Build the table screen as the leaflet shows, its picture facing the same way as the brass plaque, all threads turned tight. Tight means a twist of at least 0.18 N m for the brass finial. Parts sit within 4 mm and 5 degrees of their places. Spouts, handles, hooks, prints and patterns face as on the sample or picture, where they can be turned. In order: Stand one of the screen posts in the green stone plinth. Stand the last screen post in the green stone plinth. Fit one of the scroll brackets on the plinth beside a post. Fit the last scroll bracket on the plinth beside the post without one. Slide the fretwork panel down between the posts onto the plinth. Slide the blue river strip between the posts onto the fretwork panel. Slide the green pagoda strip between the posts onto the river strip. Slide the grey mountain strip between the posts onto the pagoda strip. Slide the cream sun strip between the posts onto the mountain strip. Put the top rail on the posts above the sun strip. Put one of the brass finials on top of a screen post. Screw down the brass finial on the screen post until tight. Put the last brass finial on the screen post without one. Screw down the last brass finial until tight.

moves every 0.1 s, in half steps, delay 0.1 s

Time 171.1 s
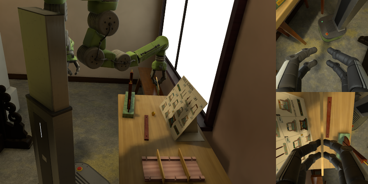C525 R544636576501600499400501498000t518493646i518509646m482508646r482492646e485590528 L386671672526585455413501452024t519520646i518480647m482480646r482520647e382600626

R447474589502502501500
R441480586
R437486586e495486543
R434492583502502501500e492486544
R429498580
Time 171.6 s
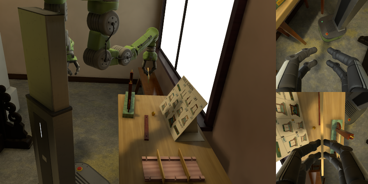C525 R529630600501600499400501500000t518493646i518509646m482508646r482492646e485586540 L386671672526585455413500452024t519520646i518480647m482480646r482520647e382600626

R426506578
R427516576
R429522571502502501500
R438524559
R452526547
